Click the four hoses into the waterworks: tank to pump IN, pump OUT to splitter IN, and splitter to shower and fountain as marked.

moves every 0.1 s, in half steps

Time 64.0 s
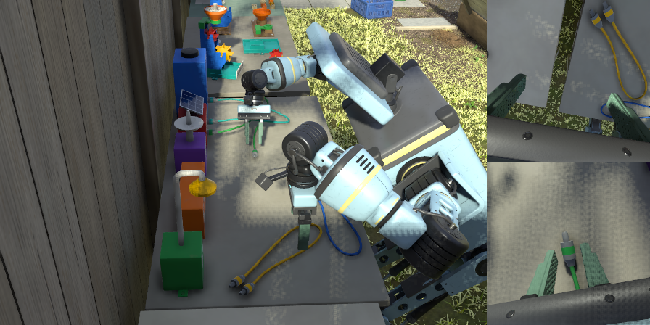C532 R507738656500585447400500501032e573694725 L529690482500600501496499600110e589671449

hold
R500500500
hold
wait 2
R504514492490502502500
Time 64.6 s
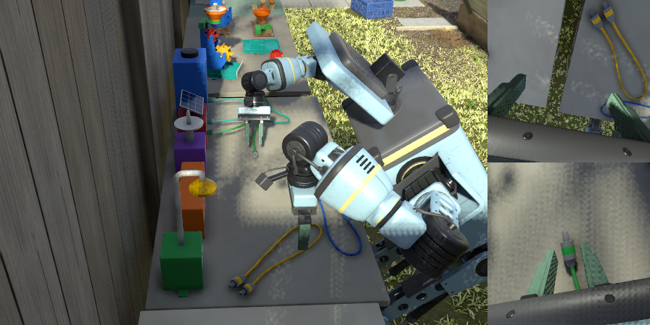C532 R507738656499585447400500501032e573694725 L529690482500600501496499600110e589671449

R507528484480504501500
R506536490484504499500 L500500502
R502538496
R502532500
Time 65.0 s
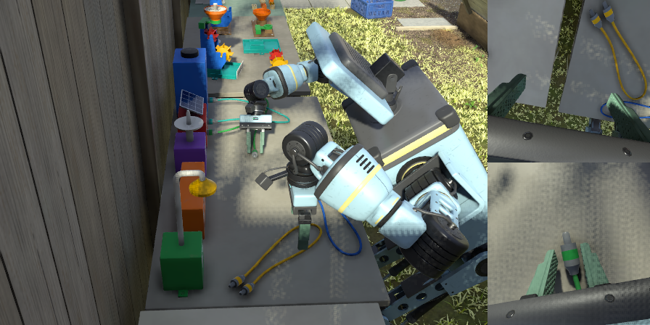C532 R508746653498579439400500503032e575698726 L529690482500600501496499600110e589671449

R500522500
R500512500
R500508500
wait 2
R500508500502500498468
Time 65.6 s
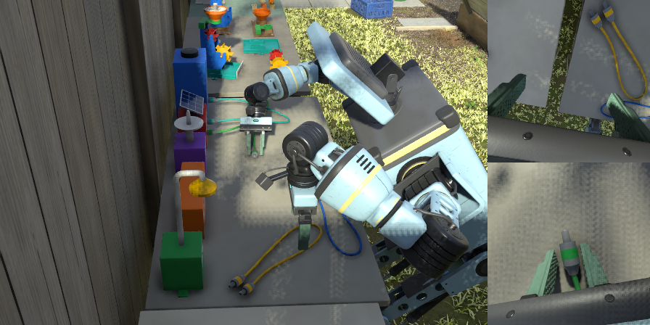C532 R508748653497579439400500504032e576698726 L529690482500600501496499600110e589671449

hold
hold
hold
R504504500
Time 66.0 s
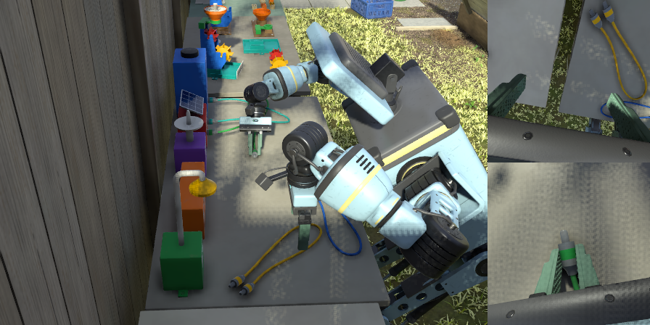C532 R508748654497579439400499504019e575698726 L529690482500600501496499600110e589671449

R502484500
R500458496500502500500
R493426478502520500500e502472502
R488412455506540498500e492464496
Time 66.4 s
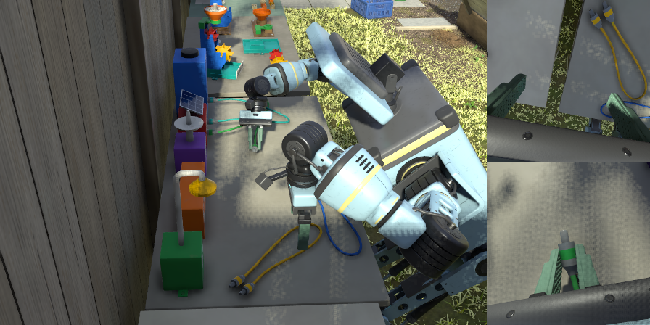C532 R508739652494580440401500510019e576695726 L529690482500600501496499600110e589671449

R483438429506548498500
R480474409506548498500
R478492401504548498500
R478498399504548498500
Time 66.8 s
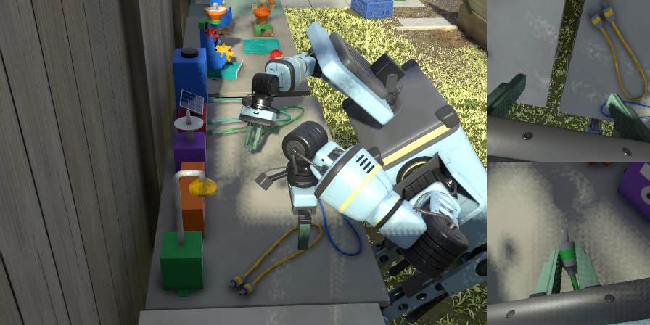C532 R504731634475583450411500545019e565690721 L529690482500600501496499600110e589671449

R480502399504550496500e415462432
R482502397504550496500e409462416
R482502397504552496500e408462396
R480504393504554494500
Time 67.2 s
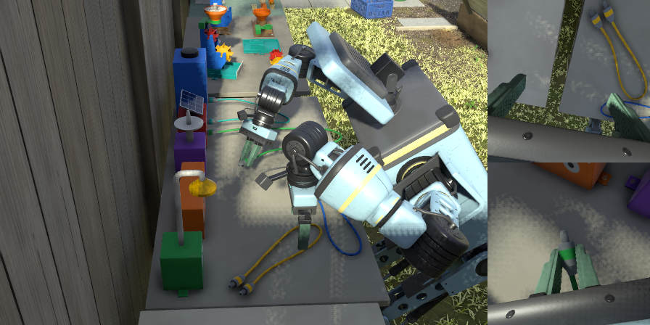C532 R500731614463585464430500571019e546682702 L529690482500600501496499600110e589671449

R481502389502556492500
R483502387502556492500e432472349
R479506389502556494500e449478342
R470520397502556494500e463498342
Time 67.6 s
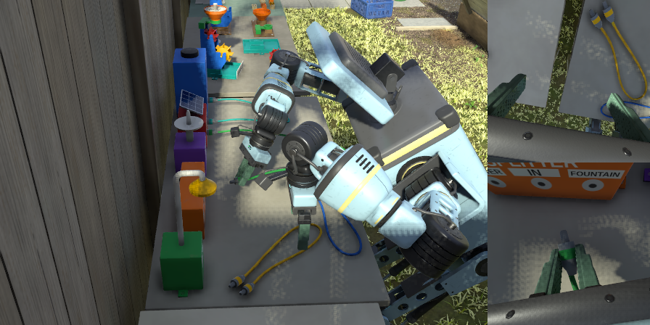C532 R495732587455589486471500596019e530676670 L529690482500600501496499600110e589671449

R464532412500550494500e476518363
R462536448500530496500e488526415
R467532481e494524464
R482518497498502500500e498508492
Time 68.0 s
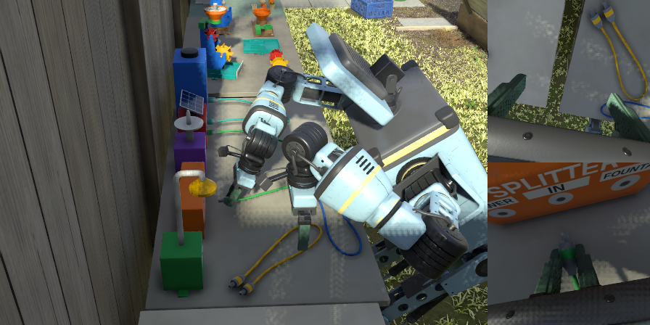C532 R487739574457590498495499600019e527681649 L529690482500600501496499600110e589671449

hold
hold
hold
R476498505
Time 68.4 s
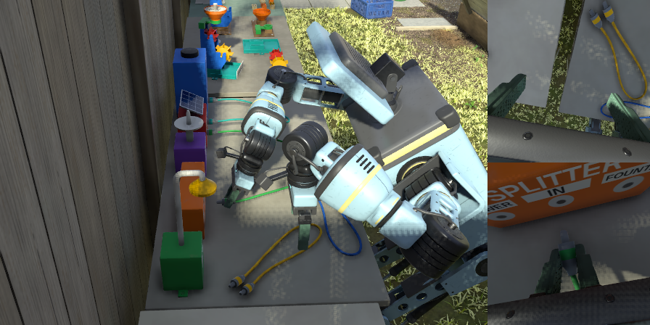C532 R486740574456590498495500600019e527680649 L529690482500600501496499600110e589671449

R456496508 L500500500
R460498504
R474500499
R478498499500500502500
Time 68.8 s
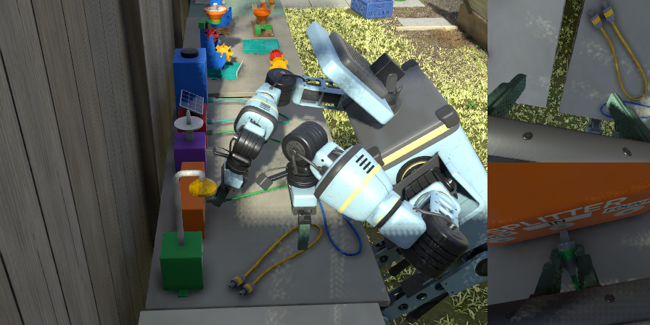C532 R478739575457590498495500600019e526682648 L529690482500600501496499600110e589671449

R478498501
R478500503500500502500
R474502505500502504500
R474502505500502504500
